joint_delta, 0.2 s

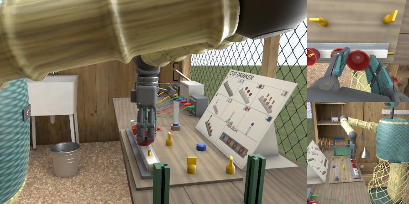R joints 103 16 79 120 98 77 -62, 505 133 105, -1 0 -100, -28 -96 0, 54. Torso joints 660. Base. Camera 368 -652 374, 19 96 -21, 98 -19 1

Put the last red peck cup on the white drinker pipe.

R508515504510508504493498 B500500500
